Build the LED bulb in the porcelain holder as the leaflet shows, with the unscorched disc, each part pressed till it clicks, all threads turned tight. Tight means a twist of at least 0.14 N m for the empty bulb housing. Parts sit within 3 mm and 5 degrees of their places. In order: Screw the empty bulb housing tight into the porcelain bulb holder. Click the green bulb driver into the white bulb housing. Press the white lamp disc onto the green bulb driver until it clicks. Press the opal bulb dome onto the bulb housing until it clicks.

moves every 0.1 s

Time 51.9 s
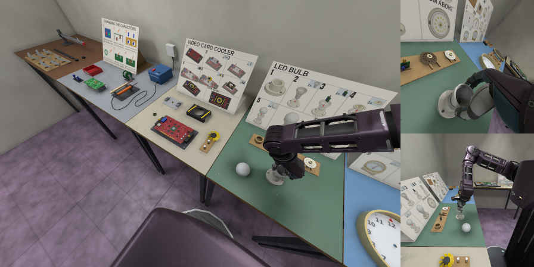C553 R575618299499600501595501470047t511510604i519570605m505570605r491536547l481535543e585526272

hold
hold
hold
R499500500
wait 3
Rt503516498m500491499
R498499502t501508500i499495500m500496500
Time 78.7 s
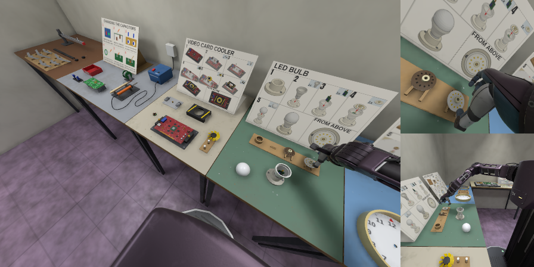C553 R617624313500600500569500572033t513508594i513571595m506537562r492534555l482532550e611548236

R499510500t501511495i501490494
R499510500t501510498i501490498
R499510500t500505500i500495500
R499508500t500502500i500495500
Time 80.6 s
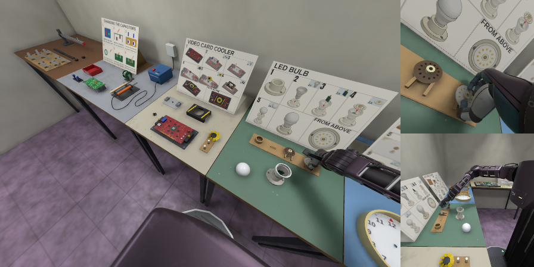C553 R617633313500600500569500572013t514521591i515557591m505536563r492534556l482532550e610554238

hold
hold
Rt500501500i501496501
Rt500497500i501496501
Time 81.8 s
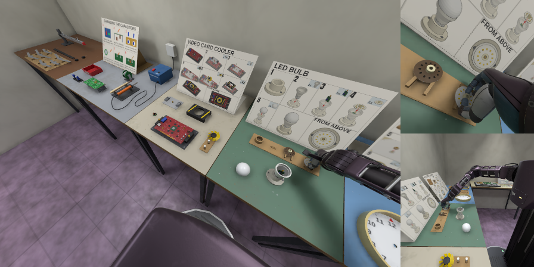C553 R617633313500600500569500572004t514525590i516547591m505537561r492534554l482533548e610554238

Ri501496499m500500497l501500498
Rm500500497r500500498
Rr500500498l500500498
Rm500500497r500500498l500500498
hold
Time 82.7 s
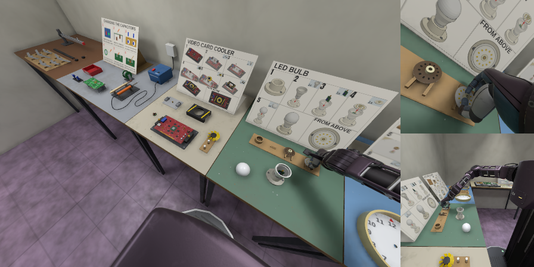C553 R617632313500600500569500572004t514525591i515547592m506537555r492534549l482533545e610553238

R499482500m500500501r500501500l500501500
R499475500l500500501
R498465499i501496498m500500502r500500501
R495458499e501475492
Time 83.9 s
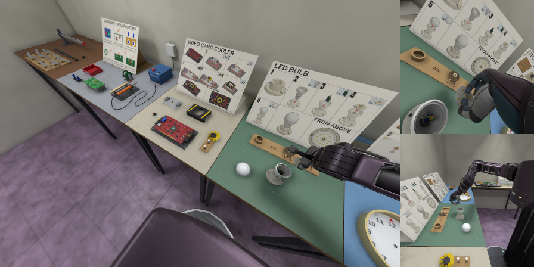C553 R588611302500600500569500572005t514525591i516547592m506537556r492534550l482534545e611542235

R460503487m500500498e493495521
R468506490t500501499i500497498m500500499e493493521
R480509493e495498515
R490509497m500500501r500500501l501499501
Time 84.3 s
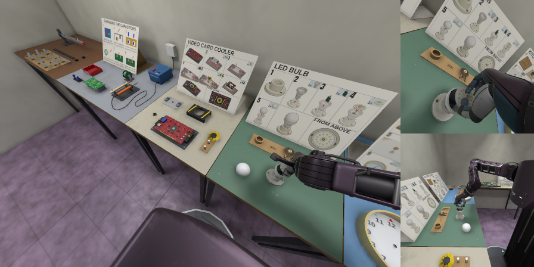C553 R577614299500600500569500572005t514525591i515547592m506537555r492535549l482535544e608541242

R496506499m500500502
R498503500
R499500500
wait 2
R499500500
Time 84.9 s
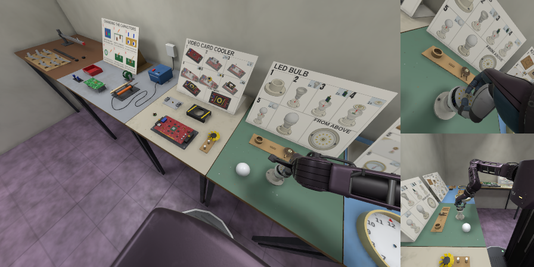C553 R577615299500600499569500572005t514525590i515547592m506537557r492535550l482534545e608542243

R498502501
R498504502501500500500
R499504502
R499504501
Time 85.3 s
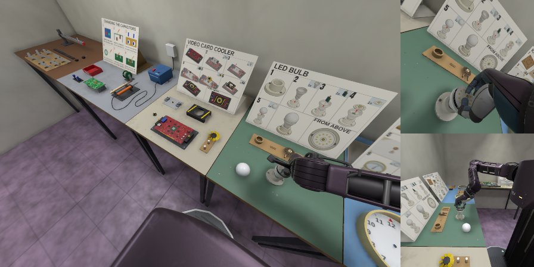C553 R576617299500600500569500572005t514525590i515547592m506537557r492535550l482534545e608543244

R499504500
R499505499
R499505499
R499505500
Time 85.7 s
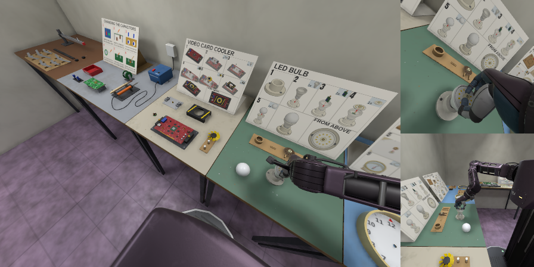C553 R576619299500600500569500572005t514525590i515547592m506537557r492535550l482534545e608545244

R499505500
R499504500
hold
R499500500
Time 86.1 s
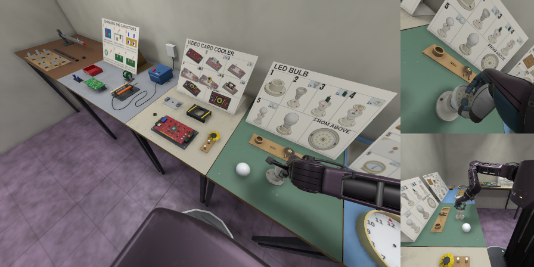C553 R577619300500600501569499572005t515525591i516547591m506537557r492535550l482534545e608545244

hold
hold
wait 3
Ri501498499
Rt500501500i500499500
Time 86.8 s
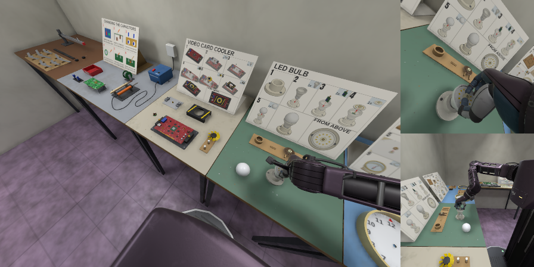C553 R576619299500600501569499572005t515525590i516547591m506537557r492535550l482534545e608545244

R499500500t500498500i500502500
Rt500497500
Ri500502500
hold
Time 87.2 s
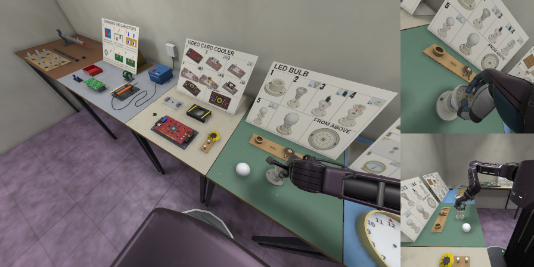C553 R576619299500600500569500572008t515523590i516548591m506537557r492535550l482534545e608545244

hold
R499499500
R499497500i499501500
R498494498t500501500
R498493497499500500500t500503500i499504500m500499502r500500502l500500501
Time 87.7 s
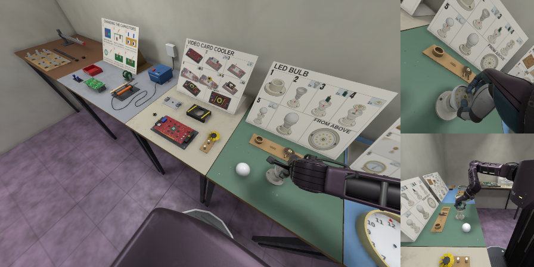C553 R576618299500600500569500572008t514523591i515550591m506537557r492535550l482534545e608545244

R498494498t500503500m500499503l500499502e499493500
R499496500m500499503e498493502
Rm500500503r499500502l500499502e499495501
Rm500500503
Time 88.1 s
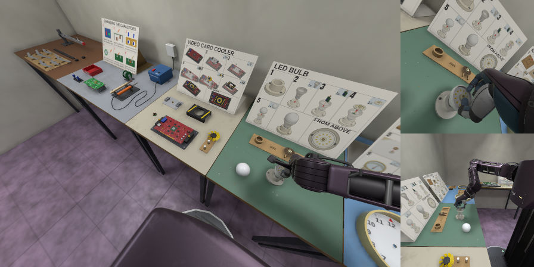C553 R576616298500600499569501572007t514525591i515553591m506536561r492535553l482533548e608542244

hold
Rr500500501l500500501
Rt500503500i500497500r500499502l500500502
Rt500505500i500495500
Rt500504500
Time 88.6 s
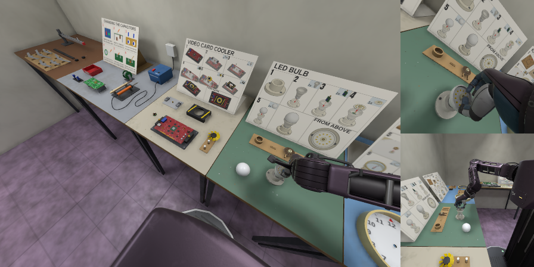C553 R576616299500600499569501572002t515528591i515550592m506536562r491534555l482532550e608542244

Ri501495500
Rt500502500i501495500
Rt500502500i501495500
Rt500503500i500495500
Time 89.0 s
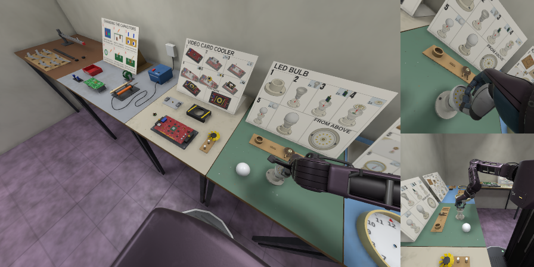C553 R576616299500600499569501572000t515531591i516545592m506536562r491534555l482532550e608542244

Rt500504500
Rt500504500
R499500500t500505500
R499501500t501502498i501497498m500500499r500500499l500500499
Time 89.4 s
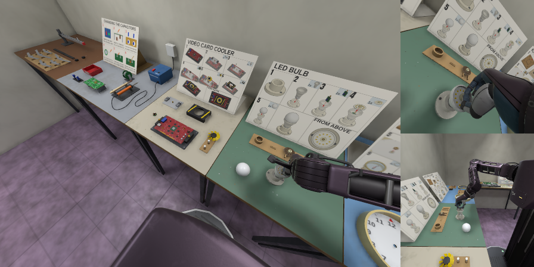C553 R576616299500600499569500572000t514534591i516543592m506536562r491534555l482532550e608542244

R499503500t501502498m500500498r500500498l501500498
R499506500m500500497
R499507500i500497498m500500497r500500498l501500498
R499508500r500500498
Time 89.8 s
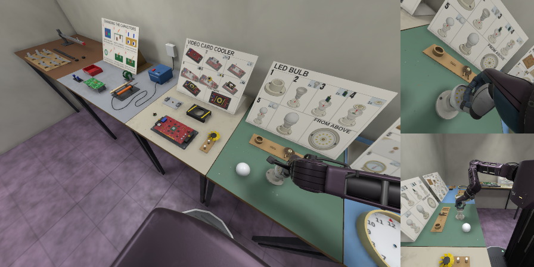C553 R576618299500600500569500572000t515533590i516542591m506536559r491534553l482532548e608543244

R498509499t502512493i502489493l500501499
R499512499t504523484i505481484m500501498r500501498l500501499
R499512499t506529474i507475474m500500497r500500498l500501498
Rr500500498
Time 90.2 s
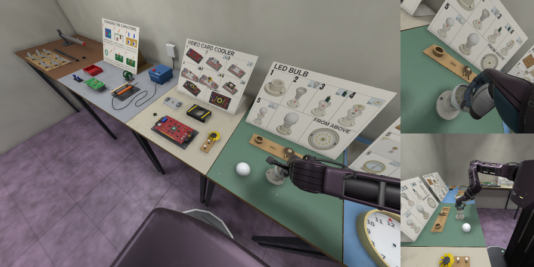C552 R577618299500600501569499572000t515535589i516542590m506537557r491534551l482534546e608544245

Rm500500497r500500498l500501498
Rr500501498
Rt506527475m500500498r500501498l500501498
R500509500t506525478i507475477m500500499r500500499l500500499
R499505500499500500500t503515490i503486489m500500502r500500501l500500501
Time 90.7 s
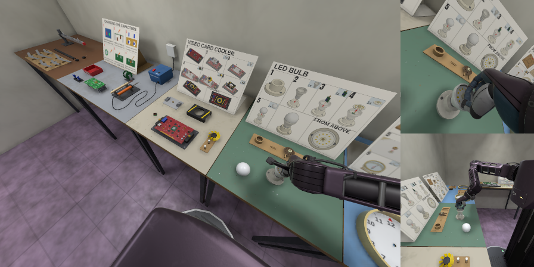C552 R577618299500600501569499572000t515536589i516544590m506537554r492535548l482535544e609544245

R499499500t500495500i499506500m500500505r500498503l500499502
R498489500t499483502i497517502m499501507r500499506l501499505e499488500
R492480502t499482503m499500505e496480505
R478476505i498512502m500500502e488471520
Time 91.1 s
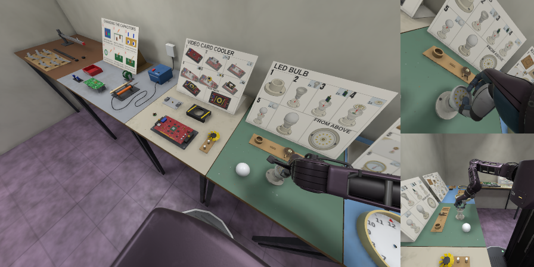C553 R575615299500600500569500572011t514524590i514557591m505537560r492534554l482533548e607541245

R464482508t500494500m500500502r500500502e477470537
R456490510m500500502l500500501e464468550
R453500510e455472554
R454509510e450479553
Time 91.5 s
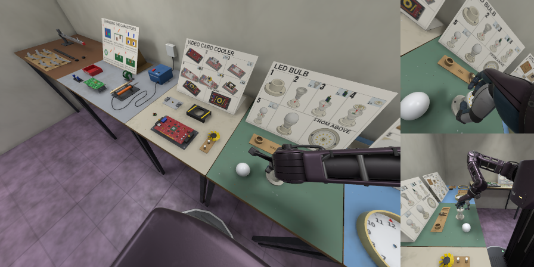C553 R560611302500600500569499572018t514518591i514561592m505537562r492534555l482533550e595529262

R458516509e454495546
R466519507e466509534
R474518505
R482513503
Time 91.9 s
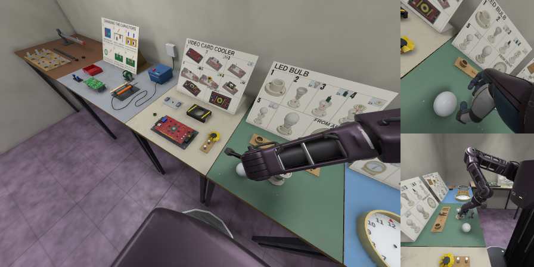C553 R546617305500600500569500572018t514518590i514561592m505537563r492534556l482533550e580530277

R489507502
hold
hold
R499500499499500500500
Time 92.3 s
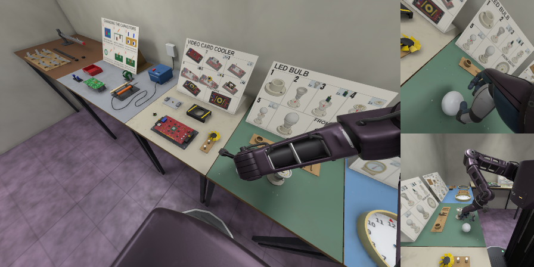C553 R544619306500600500569500572018t514518590i514561592m505537563r492534556l482533550e578532279

hold
hold
hold
Rt500499502i500502503m500500502
Rt500493509i501510510m499502515
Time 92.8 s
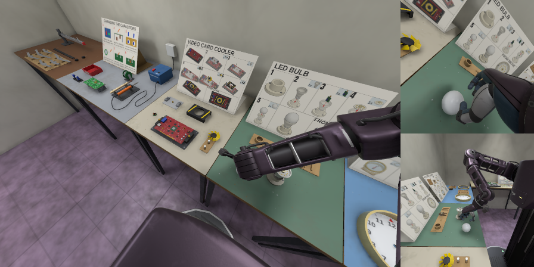C553 R544619306500600499569500572020t514517592i514562594m505537564r492534556l482533550e578532279

Rt501482513i501520512m499519534
Rt500476510i503521509m500538537
Rt500479504i504515503m501547526
Rt498488500i504508500m501537510
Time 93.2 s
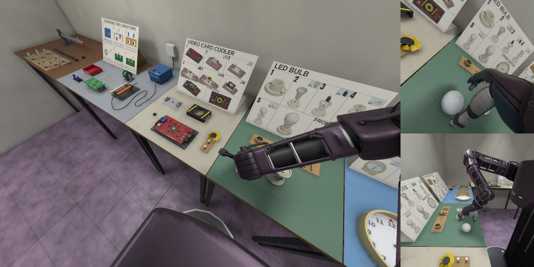C553 R544619306500600499569500572076t514493604i517586605m505577605r492534556l482533550e578532279

Ri504504499
hold
hold
R500505500t500505501i500498500m500497499
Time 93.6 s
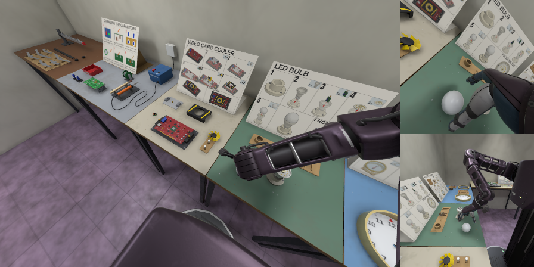C553 R544619306500600499569500572081t512490603i520586605m505589606r492534556l482533550e578532279

R500512501t500509501i500491500m500489500
R500519501m500489500
R500522501501500500500t500506500i500494499m500495500
R499522500t500504500m500497500e499517505
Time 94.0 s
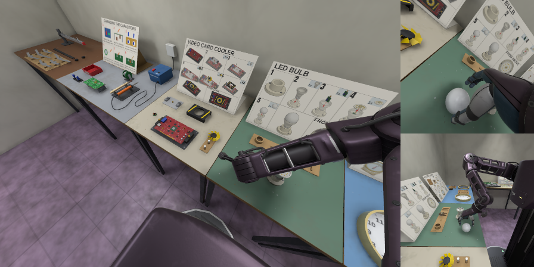C553 R544627306500600500569500572066t512500604i520577605m505579605r492534556l482533550e578538280

R499519499t501515501i500496501m500493500r500500499e496515505
R499513500t500502500i500499500m500499500r500501500
R499508500i500501500m501500500r500501500
R499504500m500502500r500500501
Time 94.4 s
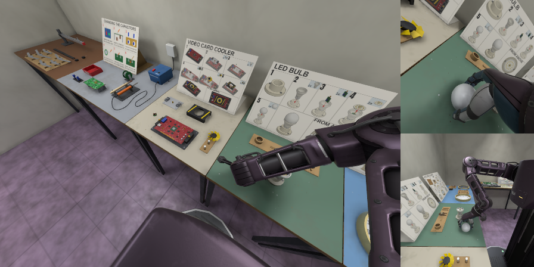C553 R544632306500600500569500572060t513504605i520576606m505576605r492534555l482533550e577543282

Rr500499500
hold
hold
Rt500505500i500497500m500495500
hold
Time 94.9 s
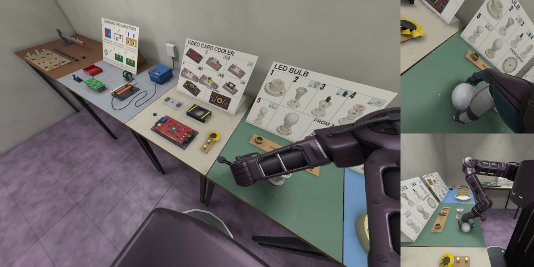C553 R544632306500600500569500572058t513504604i520575606m505574605r492533555l482533550e577544282

Rt500505500i500497500m500495500
Rt500505500i500497500m500495500
Rt500505500i500496500m500495500
Rt500499500m501500500
Rt500499500i500496500m500501500
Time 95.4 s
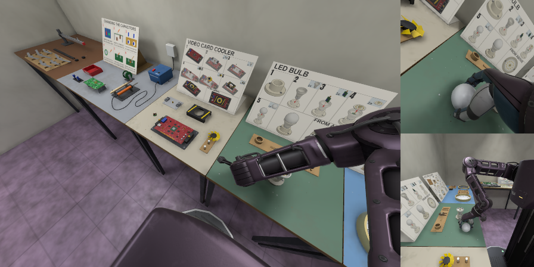C553 R544632306500600500569500572052t513506604i520571606m505571606r492533555l482533550e577544282

Rt500501500i500501500m500499500
Rt500509500i500499500m500496499
Rt501515499i500496500m500493499r500500498l500500498
Rt501517498i500493499m500492498
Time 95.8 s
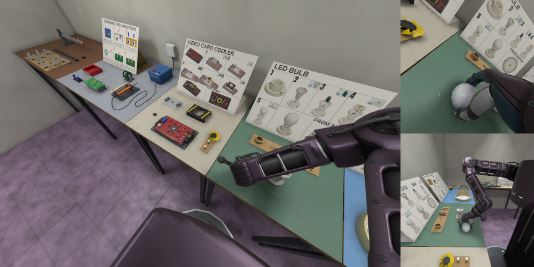C553 R544632306500600500569500572049t513509605i520571606m505571605r492533554l482533549e577544282

Rt501515498m500491498r500500497l501500498
Rt500515498i499492499m500490498l501500498
Rr500500498
Rr500500498l500500498
Rr500500498l500500498
hold
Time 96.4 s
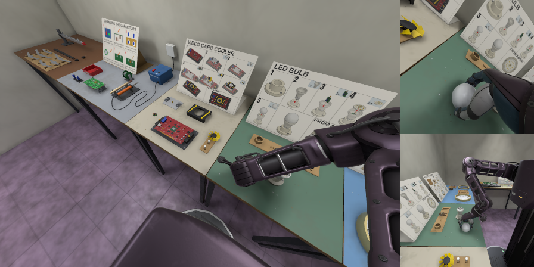C553 R544632306500600500569500572047t513510604i520570605m505570605r492533551l482533545e577544282

R499498500r500500498l500500498
R499489500
R499477500
R499462499t501515498r500501499l500501499e505468491
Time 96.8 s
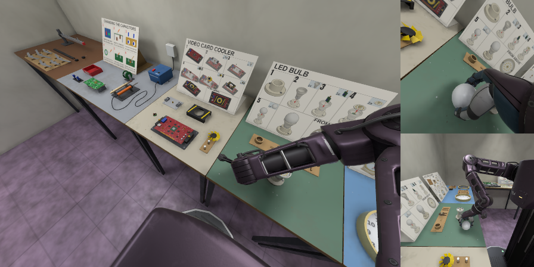C553 R544626306500600500569500572047t513510604i520570605m505570605r492533549l482533544e578540281

R501454499e505459487
R509453498500499500500e511457479
R519458496e518458471
R533473492r500501499l500501499e523469466
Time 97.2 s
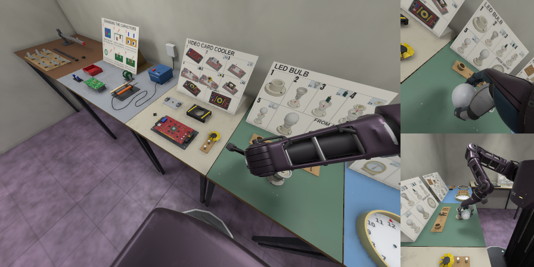C553 R549609305500600500568500573047t513510604i520570605m505570605r492534548l482534543e582524273

R544487490e529481462
R549497489e533492459
R550500489e532498458
R543503490r499501499e529505462
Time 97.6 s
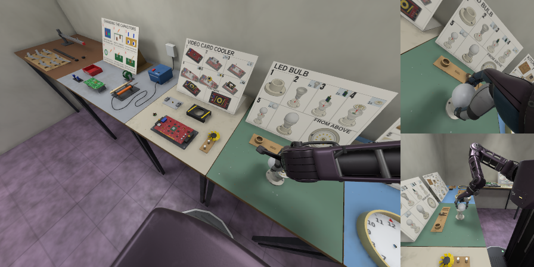C553 R568607301499600500568500573047t513510604i520570605m505570605r492535547l482535542e594519257

R533506492e527515467
R520509495e521520478
R510509498e513518489
R503506500
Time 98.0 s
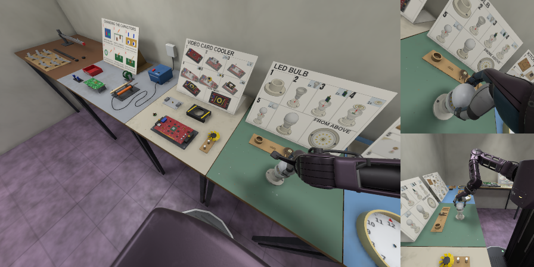C553 R576611299500600500568500573047t513510604i520570605m505570605r491536547l482535542e602526248

hold
hold
hold
R498500500
R497501499500501500500
